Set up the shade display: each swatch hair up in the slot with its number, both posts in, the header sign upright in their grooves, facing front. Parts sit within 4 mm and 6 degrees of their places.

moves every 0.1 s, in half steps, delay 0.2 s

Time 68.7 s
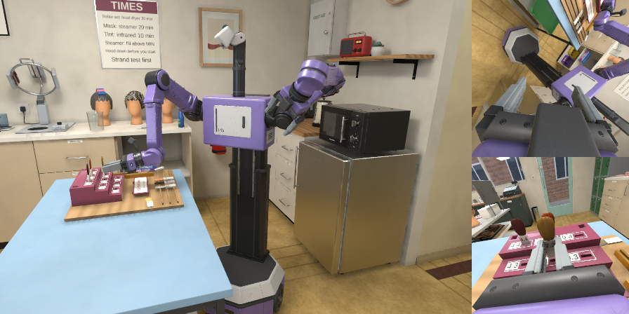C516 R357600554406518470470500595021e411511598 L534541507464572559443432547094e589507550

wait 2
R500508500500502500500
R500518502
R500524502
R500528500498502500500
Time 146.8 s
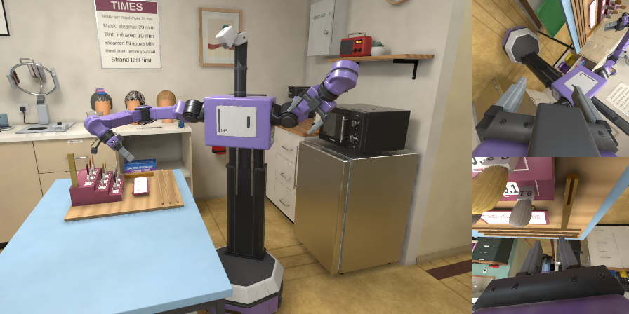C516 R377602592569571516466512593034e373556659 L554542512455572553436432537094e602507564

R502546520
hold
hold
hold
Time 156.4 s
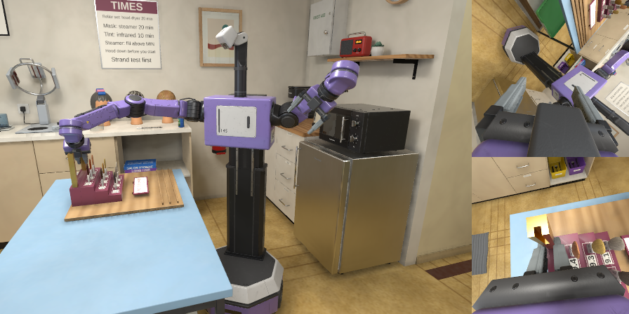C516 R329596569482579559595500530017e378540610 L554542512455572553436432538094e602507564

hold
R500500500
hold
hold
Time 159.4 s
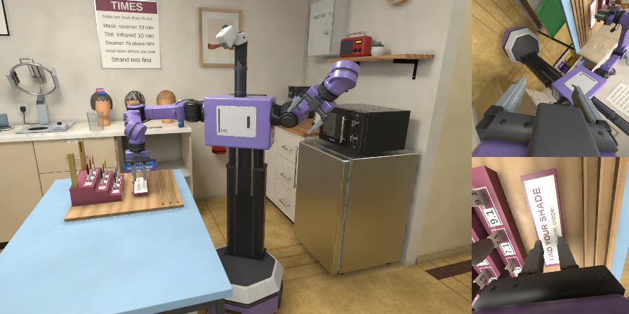C516 R394614558500600500595500530029e371552639 L554542512455572553436432538094e602507564

R502502498500500500540
R502502500500500500540
R502504500500500500534
R500506502
R500512502
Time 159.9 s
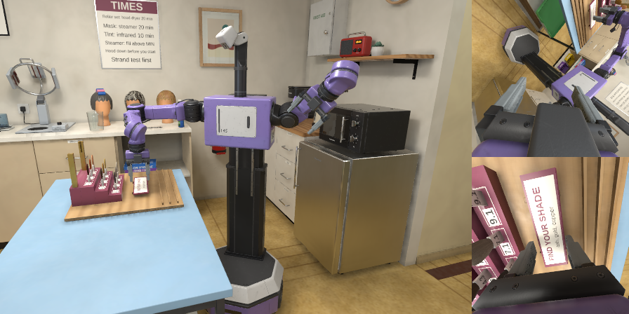C516 R394614558500600500595500530069e371552638 L554542512455572553436432537094e602507564

R500520500
R500532500
R500540500
R500542500
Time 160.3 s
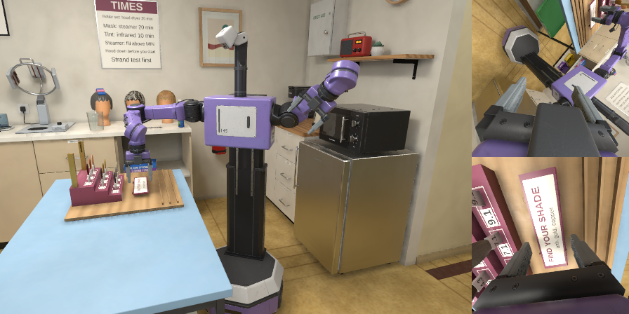C516 R394616558500600500595500530078e371552638 L554542512455572553436432538094e602507564

R500536502
R500524500
hold
hold
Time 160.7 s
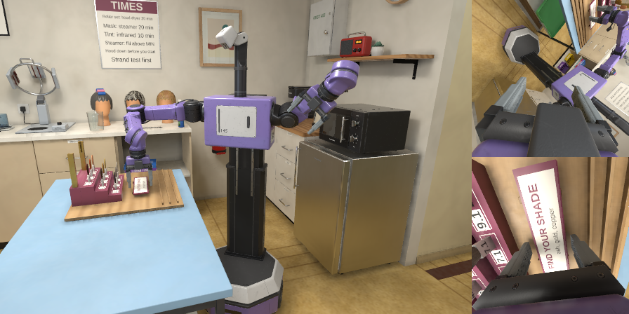C516 R394622558500600500595500530078e371554638 L554542512455572553436432537094e602507564

hold
hold
R500500502500500500460
R500500502500500500460
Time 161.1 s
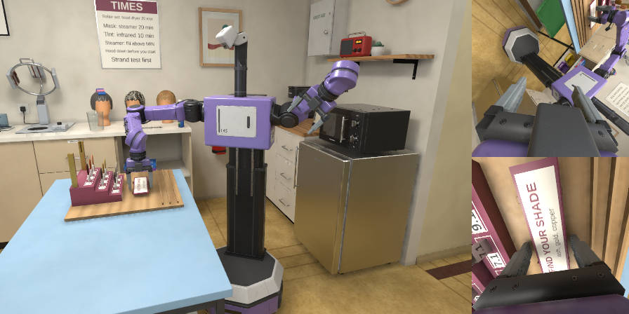C516 R394623558500600500595500530078e371554638 L554542512455572553436432537094e602507564

R500500502500500500460
R500500500500500500490
R500500500500500500490
R500500500500500500490
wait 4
R498468500
R492434503498500502500
R475396507489492513500
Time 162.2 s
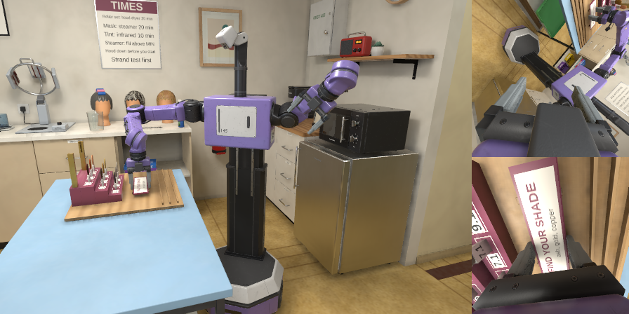C516 R394623558500600500595500530061e371554638 L554542512455572553436432537094e602507564

R455374511479484525500
R431368514468478540500
R411372516462476553500
R397386512465478566500
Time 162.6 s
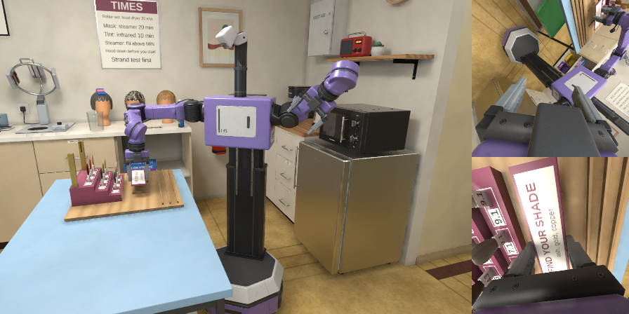C516 R390609559494600494594508534061e371550645 L554542512455572553437432537094e602507564

R390398506470482574500
R391412500481488581500
R397422494487494584500
R402428487494498587500
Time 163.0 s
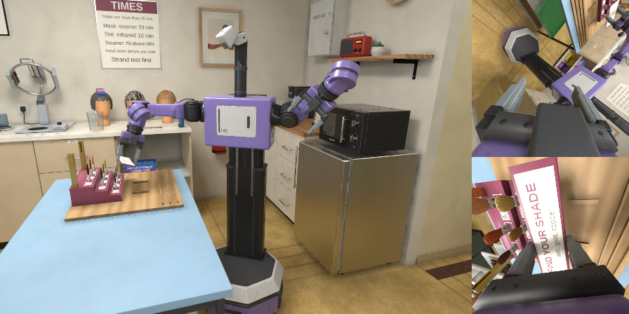C516 R375592561465590474581543539061e372549656 L554541513455572553437432538094e602507564

R405430480496500587500
R408430470496504587500
R409430462492504587500
R409428446481508583500
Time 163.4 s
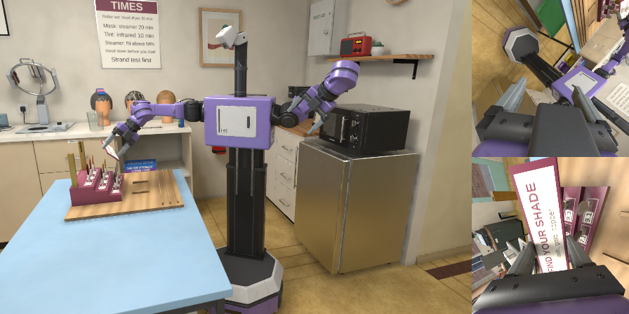C516 R361581559431566469554575538061e372549655 L554542512455572553436432537094e602507564

R410428434469508578500
R415432423455510565500
R426442418446512554500
R444458428450510538500e498518430
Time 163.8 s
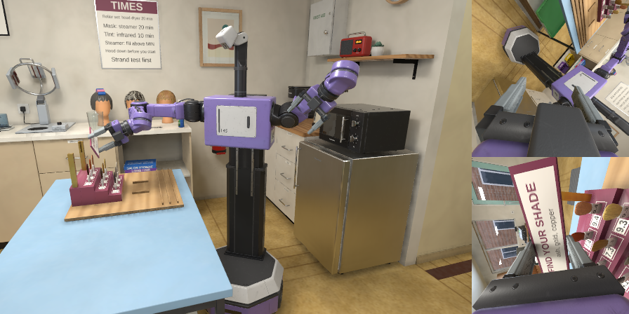C516 R347570551410529468520594528061e371550647 L554542512455572553436433538094e603507564

R463478442461508525500e501520437
R480492462
hold
R497500492
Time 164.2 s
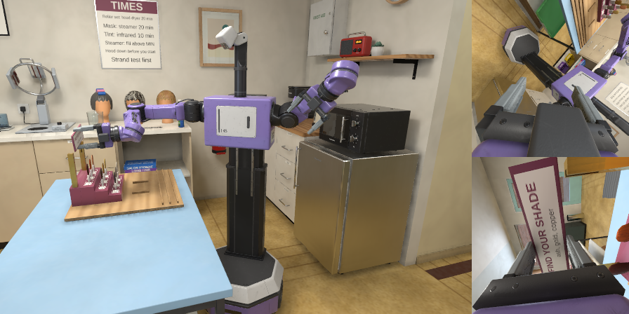C516 R338564541405503470502600503061e371552638 L554542512455572553436432537094e602507564

hold
hold
hold
hold
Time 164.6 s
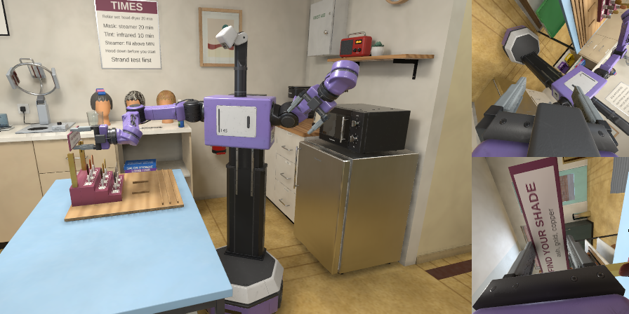C516 R337564539404500470500600500061e371553637 L554542512455572553436432537094e603507564

R500504500500500502500
R500510500
R500514500
R500518500
R500518500
R500518500
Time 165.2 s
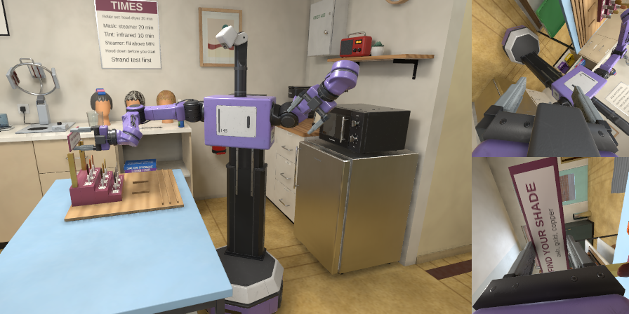C516 R337565539404500470500600500061e371553636 L554542512455572553436432537094e603507564

hold
R500508502
hold
hold
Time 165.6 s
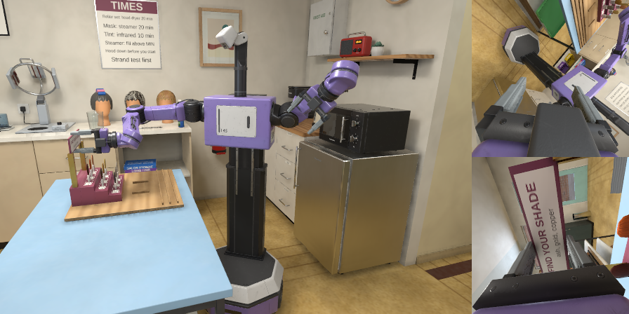C516 R337568539404500470500600500061e371554636 L554542512455572553436432537094e603507564

hold
hold
R500512500
R500524500
R500536500
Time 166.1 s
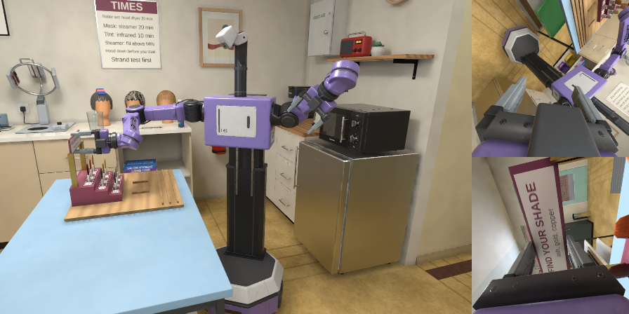C516 R337568539404500470500600500061e371554636 L554542512455572553436432537094e603507564

R500540500
R500542500
R500540500
R502534500
